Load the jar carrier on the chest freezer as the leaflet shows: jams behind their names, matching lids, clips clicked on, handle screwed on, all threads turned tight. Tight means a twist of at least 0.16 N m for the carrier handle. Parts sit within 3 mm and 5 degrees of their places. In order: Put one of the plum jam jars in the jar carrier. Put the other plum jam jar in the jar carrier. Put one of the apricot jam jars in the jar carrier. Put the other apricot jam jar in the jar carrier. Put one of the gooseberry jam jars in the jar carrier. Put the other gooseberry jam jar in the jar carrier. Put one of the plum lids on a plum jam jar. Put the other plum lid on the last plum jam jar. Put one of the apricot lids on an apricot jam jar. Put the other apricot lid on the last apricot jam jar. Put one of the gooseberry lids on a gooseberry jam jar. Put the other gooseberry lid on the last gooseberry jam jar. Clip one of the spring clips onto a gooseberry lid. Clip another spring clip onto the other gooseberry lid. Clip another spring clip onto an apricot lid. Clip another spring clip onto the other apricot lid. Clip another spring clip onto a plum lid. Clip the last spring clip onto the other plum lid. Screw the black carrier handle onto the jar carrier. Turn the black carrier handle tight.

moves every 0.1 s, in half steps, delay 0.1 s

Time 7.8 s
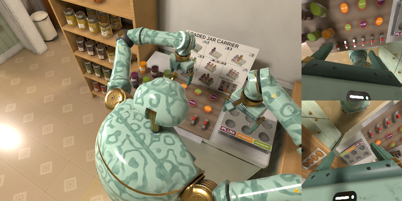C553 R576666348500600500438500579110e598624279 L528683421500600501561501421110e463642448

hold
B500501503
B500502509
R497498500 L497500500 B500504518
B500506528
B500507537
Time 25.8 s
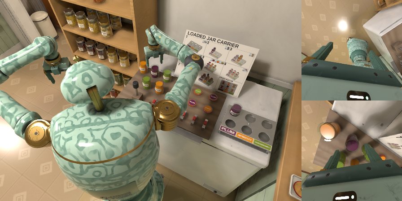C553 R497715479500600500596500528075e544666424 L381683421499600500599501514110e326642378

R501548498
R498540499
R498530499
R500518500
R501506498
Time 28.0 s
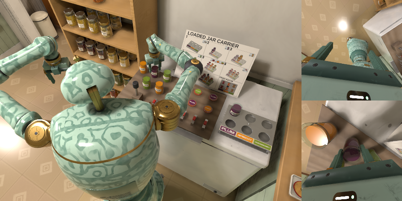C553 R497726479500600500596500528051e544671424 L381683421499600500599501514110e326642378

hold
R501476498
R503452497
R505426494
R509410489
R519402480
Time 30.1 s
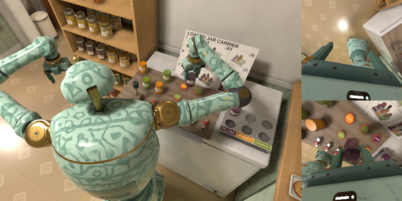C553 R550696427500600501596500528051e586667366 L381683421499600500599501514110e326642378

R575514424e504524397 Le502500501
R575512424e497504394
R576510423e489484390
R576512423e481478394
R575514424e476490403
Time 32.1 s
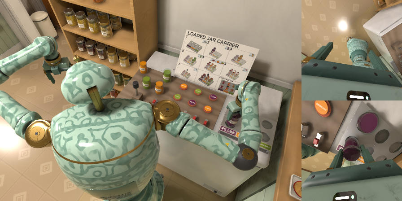C553 R597720382500600500596500528051e574674313 L381683421499600500599501514110e326642378

R497536500e497522500
R498528499e496524499
R500516500e499512502
R500508500500500500516
hold
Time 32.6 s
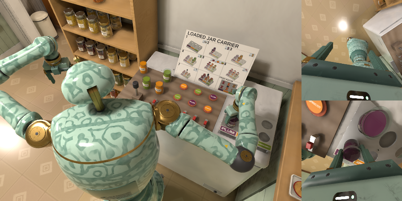C553 R597727382500600500596500528053e573678313 L381683421499600500599501514110e326642378

hold
hold
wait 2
R500478500
R500454500500500500508
R496430502
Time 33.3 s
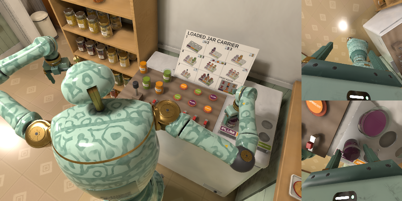C553 R597726382500600500596500527067e573677313 L381683421499600500599501514110e326642378

R491416508e510464510
R472416524e515468523
R454430543e522474536
R436456559e528486551
R426480568e530500564
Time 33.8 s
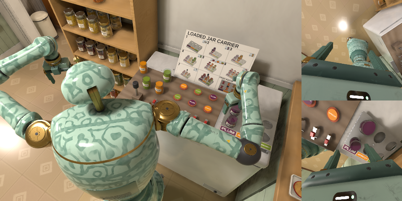C553 R591706387500600500596500528075e577668318 L381683421499600500599501514110e326642378

R422496570e530510574
R420502572e528510583
R420502572e525508586
R422502570e519506596
R420502572
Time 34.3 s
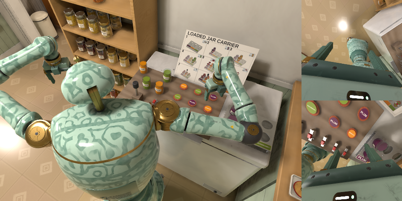C553 R570703406500600500596500528075e584669338 L381683421499600500599501514110e326642378

R420504572
R420502572
R422502570
R423502571
R422504573
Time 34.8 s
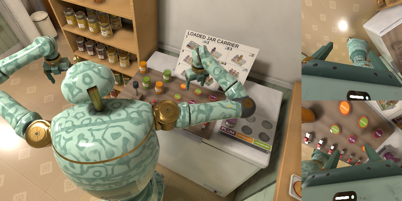C553 R548704425500600500596500528075e586667366 L381683421499600500599501514110e326642378

R422504573
R423502571
R422502573
R422504573e449488590
R422502573e443488585
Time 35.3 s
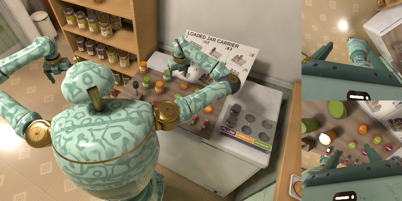C553 R527705445500600499596500528075e576664393 L381683421499600500599501514110e326642378

R422500573e435492582
R422502573e429492577
R422504573e422492573
R422504576e420498566
R422502576503502500500
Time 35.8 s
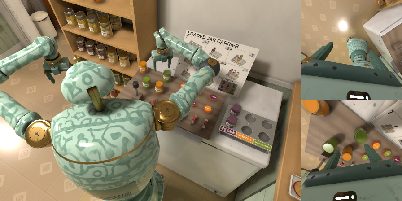C553 R503706466500600499596501528075e553661419 L381683421499600500599501514110e326642378

R423502574
R422502573
R428510568
R438516560
R456522544
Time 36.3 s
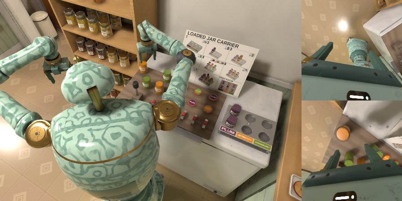C553 R484707483500600499596501527075e532660429 L381683421499600500599501514110e326642378

R477524525
R493516512
R499504504
hold
hold
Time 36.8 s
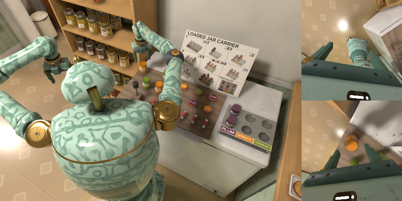C553 R478712490500600500596500527075e522662432 L381683421499600500599501514110e326642378

R500516497
R500534497
R500544497
R500546497
R501540498
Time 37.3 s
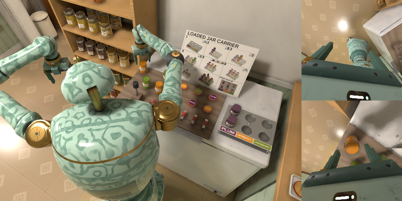C553 R477720489500600500596500527075e522667432 L381683421499600500599501514110e326642378

R501532498
R500518500
R500508500
hold
hold
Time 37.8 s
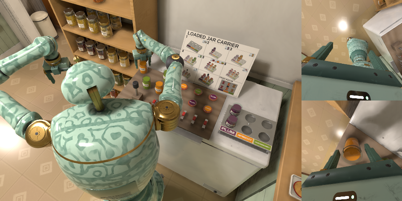C553 R477726489500600500596500527075e522670432 L381683421499600500599501514110e326642378

R501498498501500498462
hold
R501498498500500500500
hold
hold
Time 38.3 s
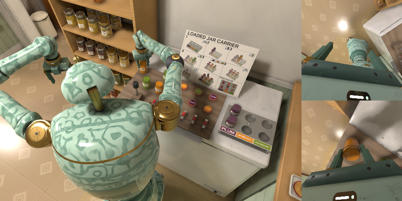C553 R478726489500600500596500527052e522670432 L381683421499600500599501514110e326642378

hold
R500478497
R503452497
R513426490
R527410480
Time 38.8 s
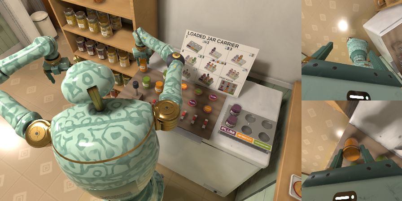C553 R478720489500600500596500527051e523667432 L381683421499600500599501514110e326642378

R544412466
R561422454
R576440446
R582456441
R588470437
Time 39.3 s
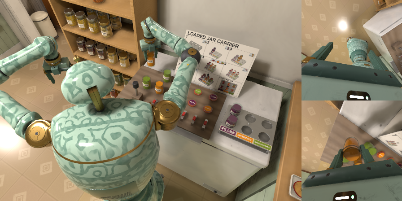C553 R496699477500600501596500527051e544655423 L381683421499600500599501514110e326642378

R589476436
R590484434
R590488434
R590490434
R592490433497500500500
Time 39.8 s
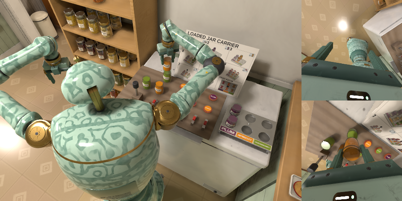C553 R520695460500600501596500527051e567655405 L381683421499600500599501514110e326642378

R592490436
R591488437
R590490434
R590490434
R592490436
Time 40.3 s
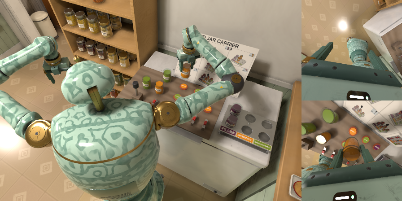C553 R545693443500600501596500527051e581660383 L381683421499600500599501514110e326642378

R592490436
R589490436
R589490436
R591490437e509518430 Le501500498
R592490436e504502426
